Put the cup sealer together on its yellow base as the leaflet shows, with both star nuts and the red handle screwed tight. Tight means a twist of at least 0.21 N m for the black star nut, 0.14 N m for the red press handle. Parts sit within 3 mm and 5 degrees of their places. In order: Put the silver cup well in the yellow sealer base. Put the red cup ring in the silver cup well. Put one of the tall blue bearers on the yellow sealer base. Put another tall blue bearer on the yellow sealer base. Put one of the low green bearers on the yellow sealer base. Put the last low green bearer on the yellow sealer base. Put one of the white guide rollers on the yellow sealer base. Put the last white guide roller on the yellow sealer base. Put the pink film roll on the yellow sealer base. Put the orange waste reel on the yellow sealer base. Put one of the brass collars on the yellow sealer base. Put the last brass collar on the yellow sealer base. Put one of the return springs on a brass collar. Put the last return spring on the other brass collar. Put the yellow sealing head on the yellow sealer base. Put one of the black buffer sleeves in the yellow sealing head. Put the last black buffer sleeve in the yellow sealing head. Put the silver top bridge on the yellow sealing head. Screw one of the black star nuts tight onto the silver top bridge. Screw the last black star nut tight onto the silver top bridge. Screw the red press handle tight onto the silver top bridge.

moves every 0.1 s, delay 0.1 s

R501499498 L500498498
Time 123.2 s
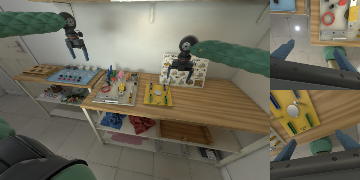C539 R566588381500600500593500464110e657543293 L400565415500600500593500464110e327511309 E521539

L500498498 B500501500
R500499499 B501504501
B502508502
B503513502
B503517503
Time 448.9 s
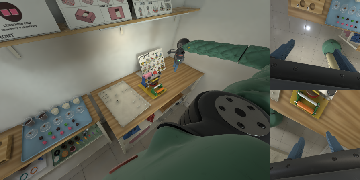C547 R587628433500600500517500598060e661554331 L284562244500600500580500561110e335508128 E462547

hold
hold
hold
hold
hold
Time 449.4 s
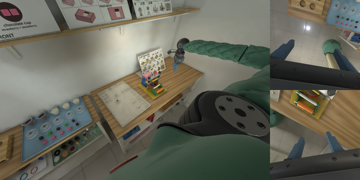C547 R587628433500600500517500598060e661554332 L283562244500600500580500561110e335508128 E462547

hold
hold
hold
hold
hold
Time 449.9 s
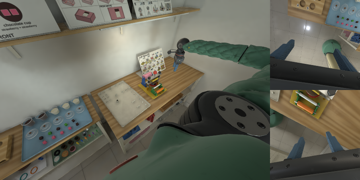C547 R587628433500600500517500598060e661554332 L284562244500600500580500561110e335508128 E462547

done
